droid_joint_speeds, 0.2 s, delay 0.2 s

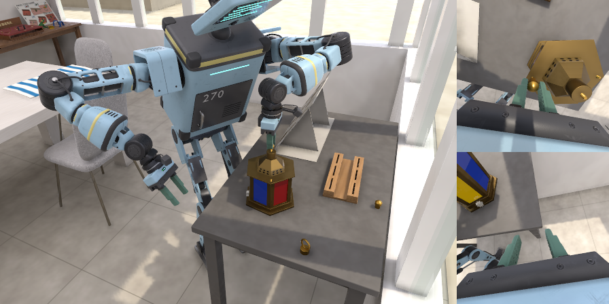R joints 33 99 -41 134 -120 25 18, 382 -346 100, 47 35 -81, 59 -81 0, 50. L joints 128 15 -105 109 -82 76 130, 405 11 179, 1 0 -100, 61 -79 0, 22. Torso joints 421. Base. Camera 1179 -611 806, -72 42 -55, 52 85 -4

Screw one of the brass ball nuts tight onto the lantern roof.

[0.00, 0.00, 0.00, 0.00, 0.00, 0.00, 0.00, 0.55, -0.02, 0.01, -0.02, 0.02, -0.04, -0.03, 0.01, 0.91, 0.000, 0.000, 0.000, 0.00]
